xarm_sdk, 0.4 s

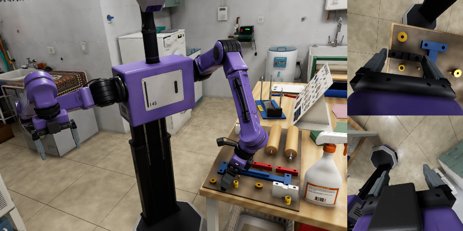R 259 -460 270, 0 0 -100, 0 -100 0, 94. L 477 57 51, -35 -21 -91, -52 85 0, 94. Base. Camera 1032 -463 661, -80 44 -42, 52 85 -9
right.set_servo_cartesian([258.9, -460.3, 269.7, 180.0, 0.0, 0.0])
right.set_gripper_position(850)
left.set_servo_cartesian([476.8, 56.8, 50.9, -180.0, -23.9, -148.7])
left.set_gripper_position(847)
base.move(0.0, 0.0, 0.0)

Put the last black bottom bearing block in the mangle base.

right.set_servo_cartesian([259.0, -460.2, 269.7, 180.0, 0.0, 0.0])
left.set_servo_cartesian([477.1, 56.5, 50.4, -179.9, -23.8, -148.7])
left.set_gripper_position(639)
